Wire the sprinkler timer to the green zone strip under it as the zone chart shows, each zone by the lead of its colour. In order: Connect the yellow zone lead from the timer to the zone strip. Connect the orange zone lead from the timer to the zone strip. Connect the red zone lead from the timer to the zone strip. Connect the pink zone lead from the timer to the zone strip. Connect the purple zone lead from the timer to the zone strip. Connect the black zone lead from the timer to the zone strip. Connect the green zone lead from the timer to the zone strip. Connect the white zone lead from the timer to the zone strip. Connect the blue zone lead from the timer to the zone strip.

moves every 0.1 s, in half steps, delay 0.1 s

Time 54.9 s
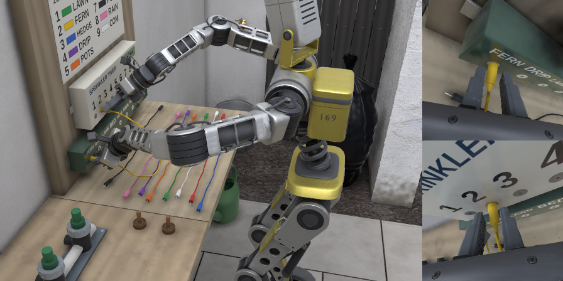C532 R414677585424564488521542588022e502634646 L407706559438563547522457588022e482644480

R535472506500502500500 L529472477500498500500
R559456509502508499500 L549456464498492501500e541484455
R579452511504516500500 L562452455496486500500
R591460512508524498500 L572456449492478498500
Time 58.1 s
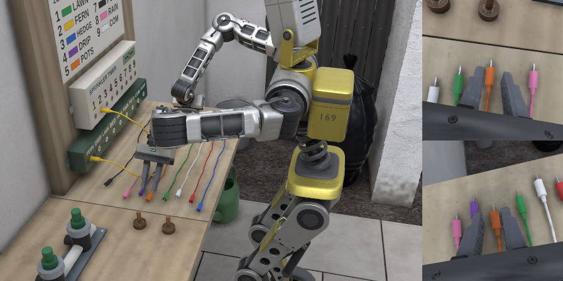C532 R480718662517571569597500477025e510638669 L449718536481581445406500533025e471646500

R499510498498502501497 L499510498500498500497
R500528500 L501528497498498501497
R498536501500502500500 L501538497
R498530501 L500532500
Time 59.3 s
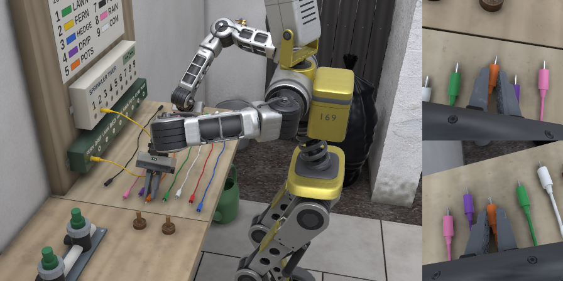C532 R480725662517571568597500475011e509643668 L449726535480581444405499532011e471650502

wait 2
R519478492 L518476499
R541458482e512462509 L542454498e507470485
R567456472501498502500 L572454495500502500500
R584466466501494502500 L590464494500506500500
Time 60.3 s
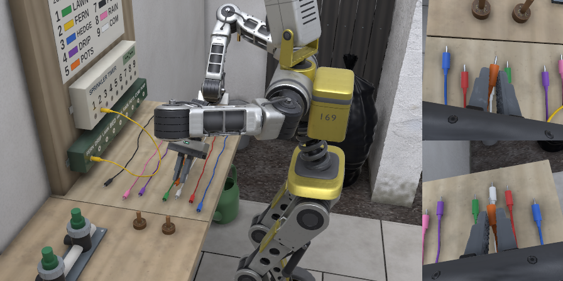C532 R502711651504571570599505489011e513631670 L473710536470581449411495545011e473640499

R481460483500464509500 L499444557504534507500e503440544
R473466488499464510500 L492448561506534506500
R469470489499464510500 L487450564507534508500
R466474489499464510500 L484452563507534508500
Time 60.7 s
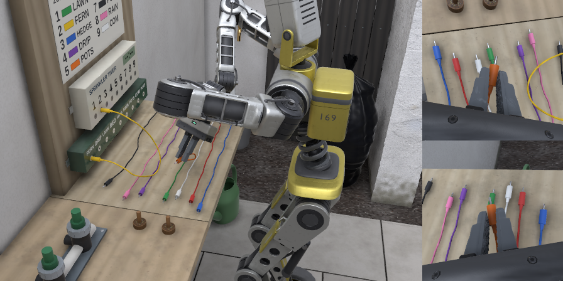C532 R498702648480570568598512516011e515623669 L473698549454580462425488566011e473628507

R465478490499464510500 L484456566508534507500
R465482490496464509500 L482458567508534507500
R462486489496462509500 L480458568508534507500
R462490489496462509500 L478460569509534504500
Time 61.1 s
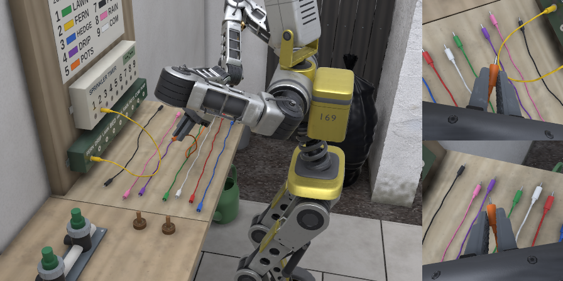C532 R490698645457569558588519542011e520619672 L469688563442579480446481582011e475622511

R459492488494464510500 L478464569509534504500
R459496488493464508500 L478466569509534504500
R458498489493464508500 L477466570511536503500
R455500488493464508500e533528548 L474470569511536503500
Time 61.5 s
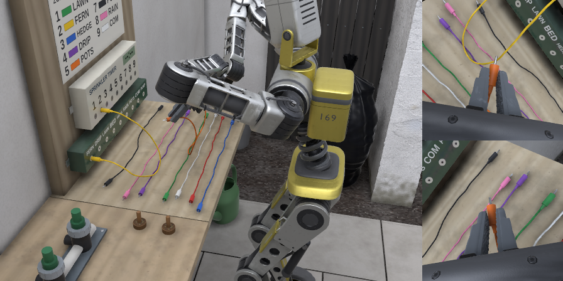C532 R481696643439568540572527564011e526618678 L465680578438578501469474591011e475620512

R450504488492464507500e536542553 L468474567511534503500
R445508491492464507500e536552553 L463476570511534503500
R438508491492462507500e536558549 L459480570512534500500
R432512492491462505500e532562542 L451486568511534499500
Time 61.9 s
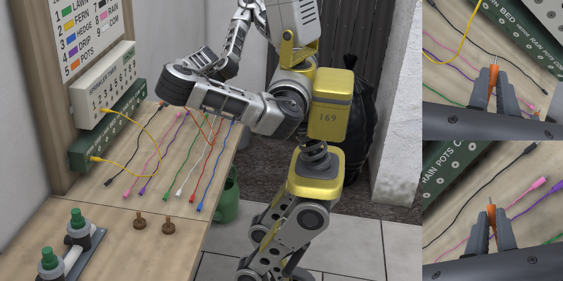C532 R470697640427566518550534579011e533626689 L458674594439576524494466594011e475621511

R418518497491464505500e516554525 L436496567509534500500
R407522501491468505500 L423504563509530500500
R403526505492474502500e477530492 L415514553509524500500
R406526508494482501500e470526487 L415520540506518499500
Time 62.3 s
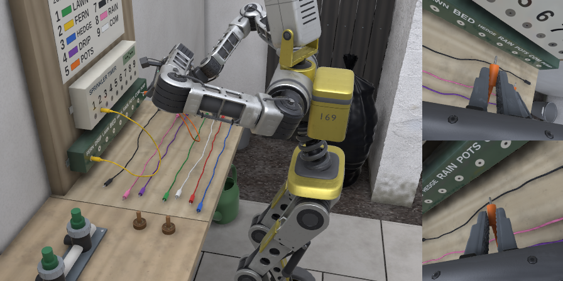C532 R451701640423564495528540587011e536637694 L443673608448574542516460590011e472627512

R425520509496490500500e467518482 L429522528
R445514507 L448516517503504501500
R471506505 L473508508
R491504500 L492504502500500500500
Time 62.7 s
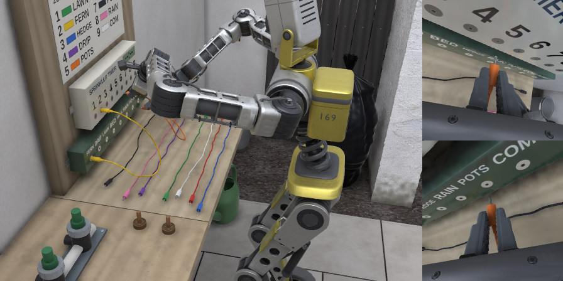C532 R436705642424564488522542588011e530641691 L429677614451573548522457588011e470633517

hold
L502500499
hold
hold
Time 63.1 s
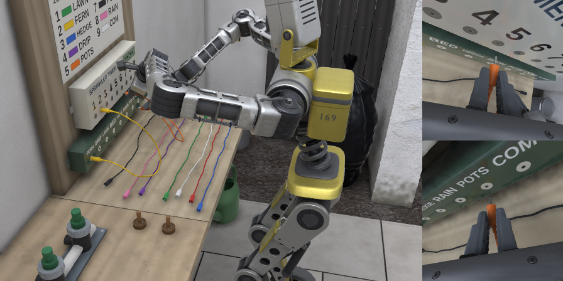C532 R436706642424564488522542588011e529641690 L428677614451573547522458588011e470633517

hold
hold
hold
hold
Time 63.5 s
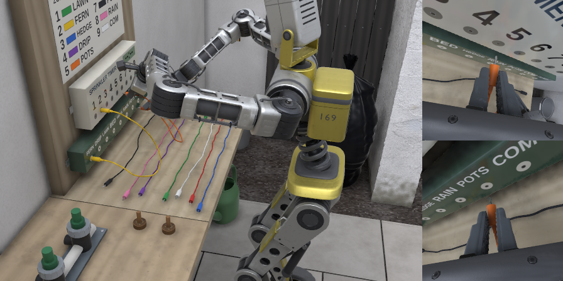C532 R436706642424564488522542588011e529641690 L428677614451573547522458588011e470633517

hold
hold
hold
R491500500501498502500 L492500502
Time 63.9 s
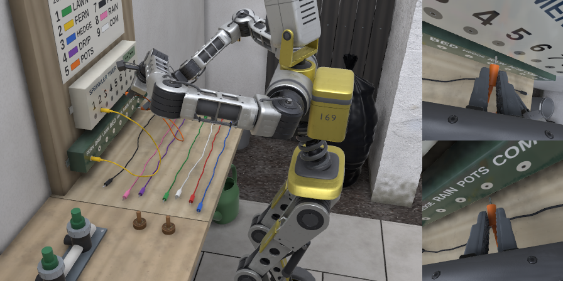C532 R436706642424564488522542588011e529641690 L428677614451573547522458588011e470633517

R483500502501496502500 L484502504
R481500503 L482502505
R482498505 L481500503500498500500
R484500504 L484500504
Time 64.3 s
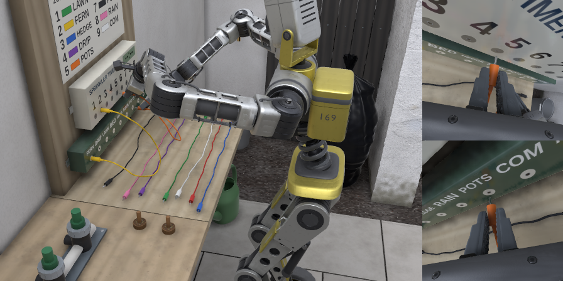C532 R433706643424563487520542589011e527641689 L425678614451573547521458588011e470634518

R486500503 L486500503
R488500502 L488500502
R487500505 L486502503
hold
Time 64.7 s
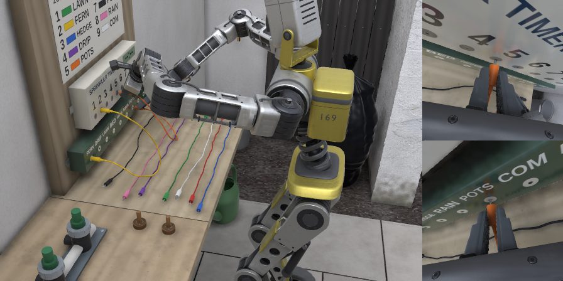C532 R430706643424564487520542588011e526640688 L423677615451573547521458588011e469635520

hold
L494500501
hold
hold
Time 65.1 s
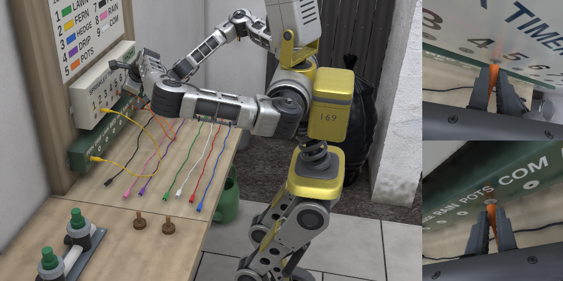C532 R429706644424564487520542588011e525640687 L422677615451574547521458588011e469635520

R492498502 L487500500
R490498503 L479500503
R487496505 L472500504
R483496507 L468500504
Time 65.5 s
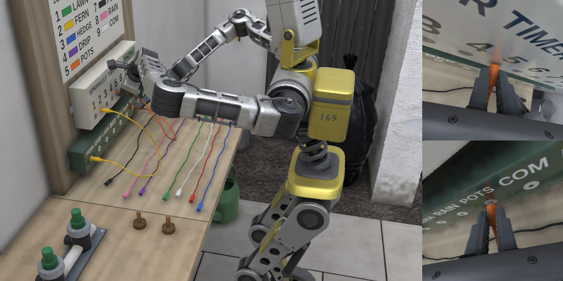C532 R429706644424564487520542588011e525640687 L421677615452574547521458588011e469635521

R481496506
R477496508
R474496510 L479500503
R474496510 L485500501
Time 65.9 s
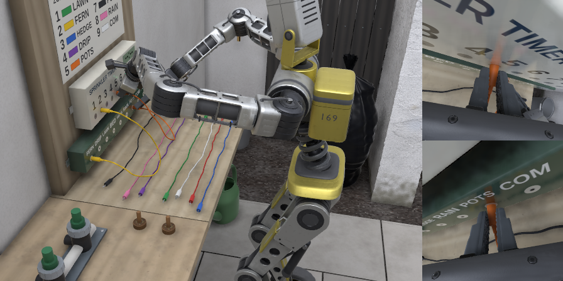C532 R428706644425565486520542588011e524639686 L421677615453575547521458588011e469636522

hold
hold
R489496504 L494500501
R502496499 L502500499
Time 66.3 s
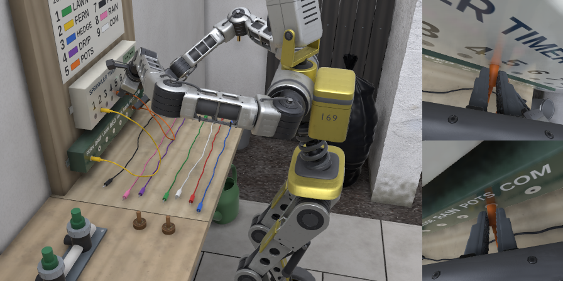C532 R428706644425565486520542588011e523639685 L421677615452574547521458588011e469635522

R504496498 L504500500
hold
L502500499
hold
R504496498499500503510 L502500499500500500510
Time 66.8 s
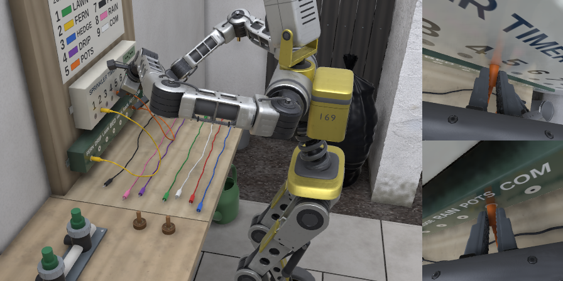C532 R428706644424564487520542588011e524640687 L421677615450573547521458588011e469635521

hold
hold
hold
R503500501 L501496497
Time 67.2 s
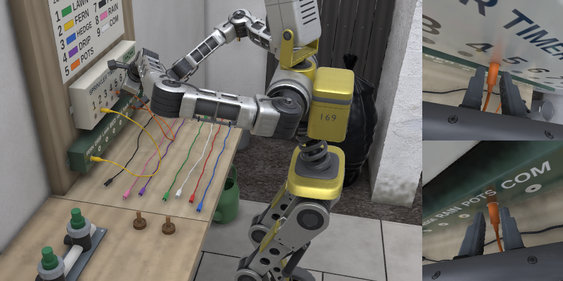C532 R428705644423563487520542588021e525641687 L421677615450573547521458588021e469635521

R523482504 L516478484500498500500
R548462508502504499500e538468523 L535456472498496501500
R572452511504514498500 L552446458496488502500
R586452512505522497500 L565448448495478503500
